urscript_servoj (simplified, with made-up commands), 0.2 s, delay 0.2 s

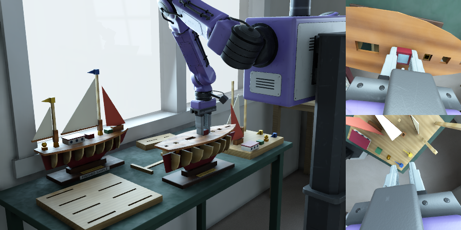R joints 111 63 60 94 -53 -93 1, 524 -368 281, 0 0 -100, 81 -58 0, 24. L joints 122 6 35 112 -55 -41 91, 397 62 171, 0 0 -100, 4 -100 0, 28. Torso joints 832. Base. Camera -639 1109 598, 74 -63 -24, -66 -75 -2
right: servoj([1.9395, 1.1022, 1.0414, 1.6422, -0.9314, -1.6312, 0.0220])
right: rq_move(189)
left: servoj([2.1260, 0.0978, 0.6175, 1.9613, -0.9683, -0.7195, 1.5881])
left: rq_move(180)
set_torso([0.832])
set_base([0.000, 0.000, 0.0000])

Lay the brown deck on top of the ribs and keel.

right: servoj([1.9403, 1.1036, 1.0413, 1.6440, -0.9318, -1.6316, 0.0226])
left: servoj([2.0811, 0.0571, 0.5863, 1.9313, -1.0081, -0.6689, 1.5992])
left: rq_move(254)
set_base([0.000, 0.000, 0.0001])
